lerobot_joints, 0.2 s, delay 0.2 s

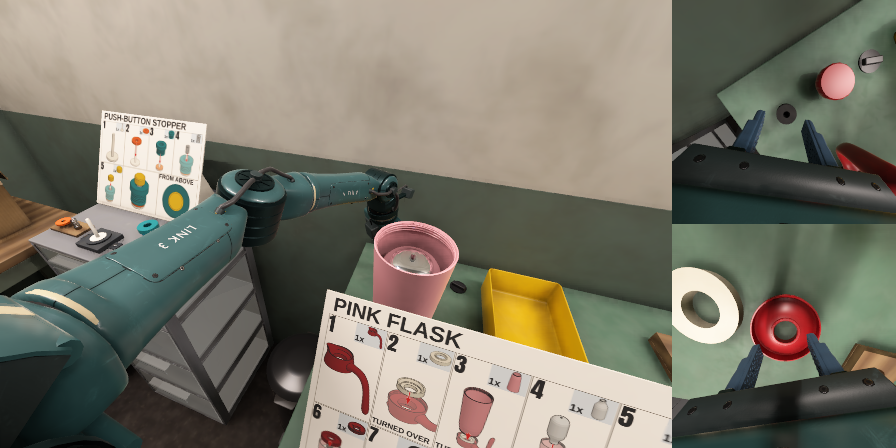R joints 99 69 -123 86 -85 66 -107, 448 -460 77, 0 -1 -100, 85 53 0, 62. L joints 83 11 -107 37 -75 60 -17, 668 133 73, 20 -16 -97, -65 -76 -1, 52. Torso joints 418. Base. Head 24 36. Camera 109 35 561, 74 33 -59, 40 -91 0
{"right_j1.pos": 99.3, "right_j2.pos": 68.9, "right_j3.pos": -122.6, "right_j4.pos": 86.4, "right_j5.pos": -85.2, "right_j6.pos": 66.5, "right_j7.pos": -106.7, "right_grip.pos": 56, "left_j1.pos": 83.4, "left_j2.pos": 11.2, "left_j3.pos": -106.6, "left_j4.pos": 36.6, "left_j5.pos": -75.4, "left_j6.pos": 59.8, "left_j7.pos": -17.2, "left_grip.pos": 47, "t1.pos": 418.5, "forward.pos": 0.0, "left.pos": 0.0, "turn_left.pos": 0.0, "pan.pos": 23.8, "tilt.pos": 36.4}

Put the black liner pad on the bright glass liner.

{"right_j1.pos": 99.3, "right_j2.pos": 68.9, "right_j3.pos": -122.6, "right_j4.pos": 86.4, "right_j5.pos": -85.2, "right_j6.pos": 66.5, "right_j7.pos": -106.8, "right_grip.pos": 56, "left_j1.pos": 78.8, "left_j2.pos": 7.7, "left_j3.pos": -106.2, "left_j4.pos": 30.4, "left_j5.pos": -75.5, "left_j6.pos": 57.3, "left_j7.pos": -20.0, "left_grip.pos": 47, "t1.pos": 418.5, "forward.pos": 0.0, "left.pos": -0.2, "turn_left.pos": 0.0, "pan.pos": 23.8, "tilt.pos": 36.4}
